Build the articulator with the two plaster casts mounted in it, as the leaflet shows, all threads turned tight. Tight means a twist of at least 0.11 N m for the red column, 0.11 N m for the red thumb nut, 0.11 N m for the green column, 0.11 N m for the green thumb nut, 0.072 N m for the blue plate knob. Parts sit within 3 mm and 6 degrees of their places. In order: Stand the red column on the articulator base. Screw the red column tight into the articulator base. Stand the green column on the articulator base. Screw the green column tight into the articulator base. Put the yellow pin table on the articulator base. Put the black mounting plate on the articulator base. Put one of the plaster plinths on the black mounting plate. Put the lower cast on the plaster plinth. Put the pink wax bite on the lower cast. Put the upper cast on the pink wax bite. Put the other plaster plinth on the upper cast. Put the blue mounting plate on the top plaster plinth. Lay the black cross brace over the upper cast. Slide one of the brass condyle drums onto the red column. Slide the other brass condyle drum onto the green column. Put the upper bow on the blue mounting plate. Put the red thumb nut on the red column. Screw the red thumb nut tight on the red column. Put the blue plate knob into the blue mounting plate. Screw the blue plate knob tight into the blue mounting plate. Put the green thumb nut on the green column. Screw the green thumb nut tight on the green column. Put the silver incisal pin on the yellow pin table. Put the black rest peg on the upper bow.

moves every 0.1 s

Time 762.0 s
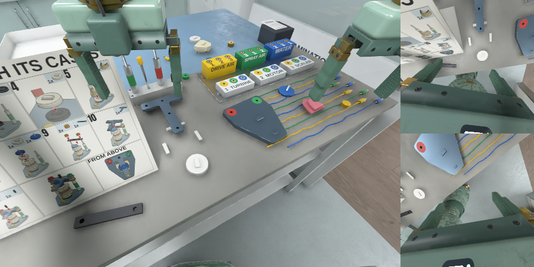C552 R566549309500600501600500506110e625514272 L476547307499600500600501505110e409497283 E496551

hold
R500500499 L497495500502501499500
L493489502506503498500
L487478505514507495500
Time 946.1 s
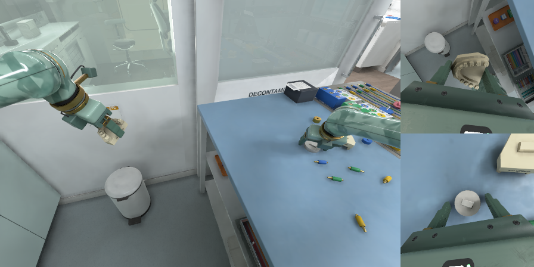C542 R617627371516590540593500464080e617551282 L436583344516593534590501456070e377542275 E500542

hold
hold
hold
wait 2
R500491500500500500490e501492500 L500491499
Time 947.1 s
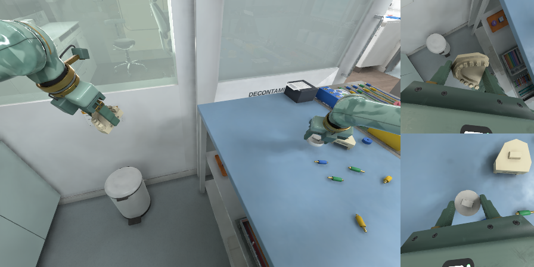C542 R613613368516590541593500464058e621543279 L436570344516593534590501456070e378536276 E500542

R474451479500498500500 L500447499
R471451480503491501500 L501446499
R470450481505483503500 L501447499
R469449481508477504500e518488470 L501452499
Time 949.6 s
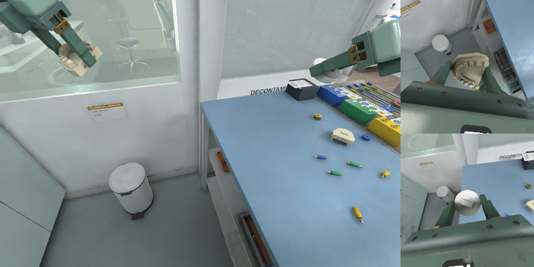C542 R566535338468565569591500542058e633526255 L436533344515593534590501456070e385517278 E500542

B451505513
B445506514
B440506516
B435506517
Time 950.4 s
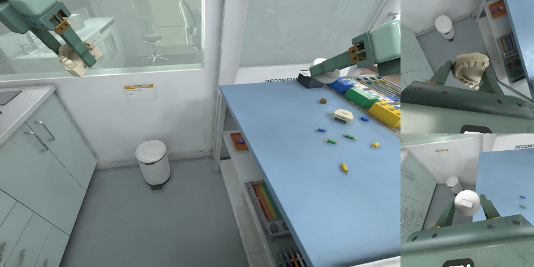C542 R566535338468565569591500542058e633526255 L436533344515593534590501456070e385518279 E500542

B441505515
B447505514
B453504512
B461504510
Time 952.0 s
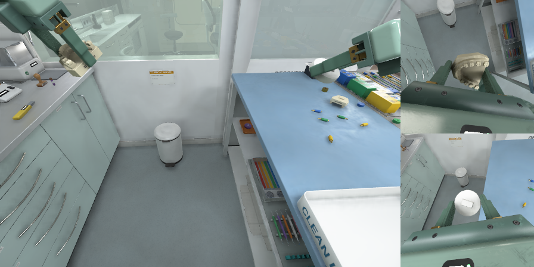C542 R566535338468565569591500542058e634526255 L436533344515593534590501456070e386517278 E500542

B459473514
B458472514
B456471514
B456471514
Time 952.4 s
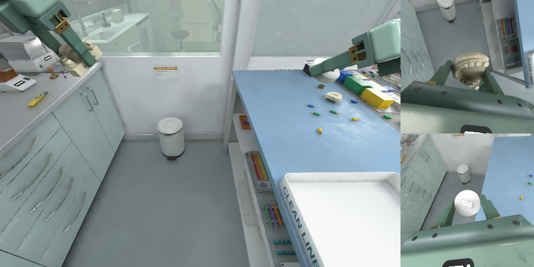C542 R566535338468565569591500542058e633526255 L436533344515593534590501456070e385518279 E500542

B455470514
B456471514
B458472514
B461474513
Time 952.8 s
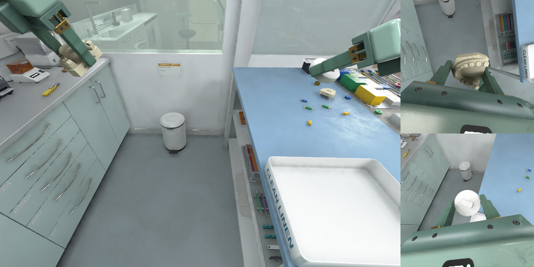C542 R566535339468564570591500542058e633526256 L436533344515593535590502456070e385518279 E500542

B463476512
B467479510
B472481509
B476484508
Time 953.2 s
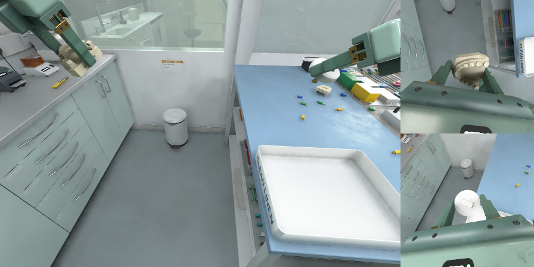C542 R566535339468564570591500542058e633526255 L436533344515593534590502456070e385518279 E500542

B481488506
B486491504
B492495503
B497498501
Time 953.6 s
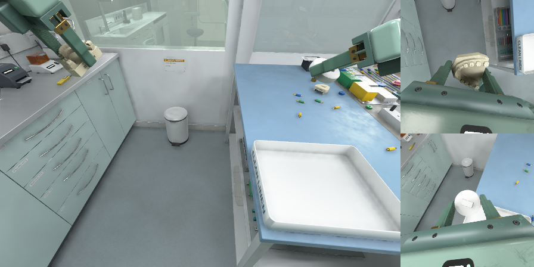C542 R566535339468564570591500542058e633526255 L436533344515593534590502456070e385518279 E500542

B499496501
B498491502
B496486504
B495481505
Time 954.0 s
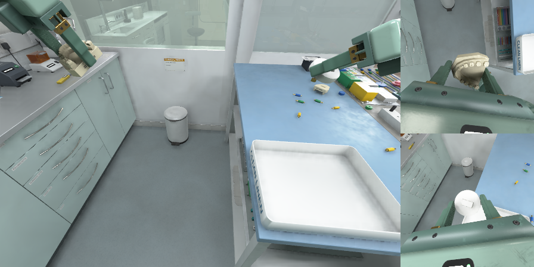C542 R566535338468565569591500542058e634526255 L436533344516593534590501456070e386518279 E500542

B493475506
B492470508
B491467509
B490464510
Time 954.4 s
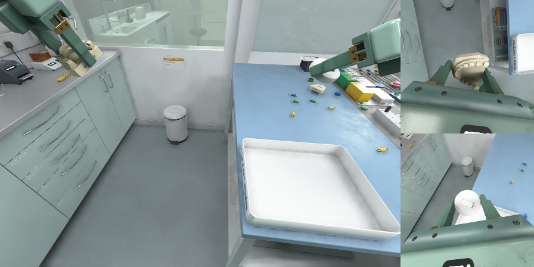C542 R566535338468565569591500542058e633526255 L436533344515593534590501456070e385518279 E500542

B490460511
B489457512
B488455512
B487453512
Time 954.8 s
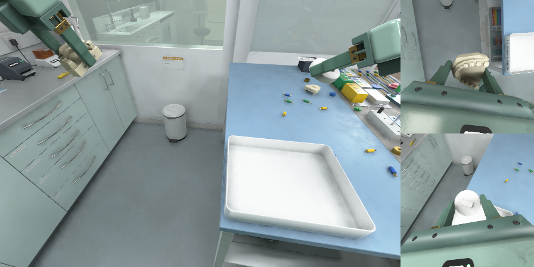C542 R566535338468565569591500542058e633526255 L436533344515593534590501456070e385518279 E500542

B487451513
B487451513
B488452513
B488453513
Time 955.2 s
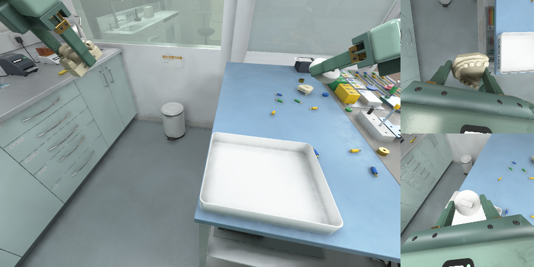C542 R566535338468565569591500542058e633526255 L436533344515593534590502456070e385518279 E500542

B488454512
B488456511
B489459511
B490462510
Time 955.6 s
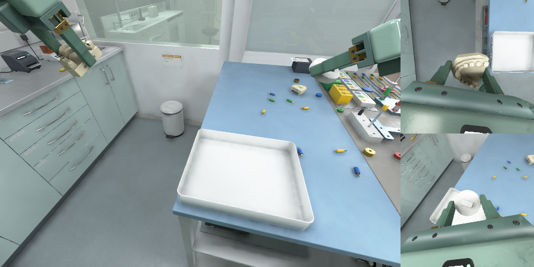C542 R566535338468565569591500542058e633526255 L436533344515593534590502456070e385518279 E500542

B491466509
B492470508
B493474507
B494479506
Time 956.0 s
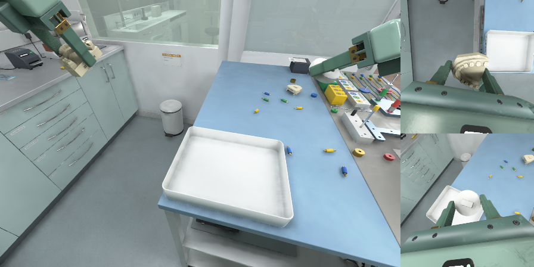C542 R566535338468565569591500542058e633526255 L436533344515593534590502456070e385518279 E500542

B495484504
B497490503
B499496501
B499497501
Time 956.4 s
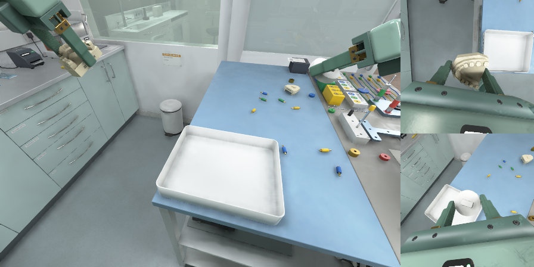C542 R566535338468565569591500542058e633526255 L436533344515593534590502456070e385518279 E500542

B498494502
B496489503
B494484504
B493479505
